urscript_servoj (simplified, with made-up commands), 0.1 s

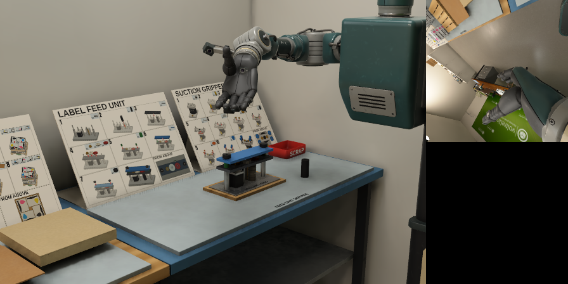R joints 83 11 -84 112 -64 34 -35, 273 302 417, -47 84 26, -10 24 -97, 96, tips 15 -12 123, 21 106 124, 4 106 125, -13 107 122, -28 104 102. Torso joints 769. Base. Camera -529 1175 597, 67 -70 -26, -72 -69 0
servoj([1.4552, 0.1922, -1.4684, 1.9530, -1.1131, 0.5855, -0.6093])
rq_move(0)
set_thumb([0.015, -0.012, 0.123])
set_index([0.021, 0.106, 0.124])
set_middle([0.004, 0.106, 0.125])
set_ring([-0.013, 0.107, 0.122])
set_little([-0.028, 0.104, 0.102])
set_torso([0.769])
set_base([0.000, 0.000, 0.0000])

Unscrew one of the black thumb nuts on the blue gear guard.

servoj([1.3503, 0.2228, -1.4486, 1.9681, -1.0009, 0.3054, -0.4561])
